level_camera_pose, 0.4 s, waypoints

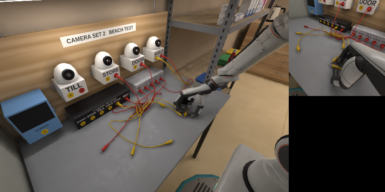R 224 546 517, -20 90 -39, -89 0 45, 11, tips 25 44 154, 25 90 156, 9 61 105, -14 57 94, -30 55 85. Base. Camera 1344, 0 63 78, 100 0 0
R556637379480590461411500545011t500500500i500500500m500500500r500500500l500500500 B500500500

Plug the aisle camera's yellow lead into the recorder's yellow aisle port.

R556638379480590460411500545005t499504501i500496501m500501500l500500499
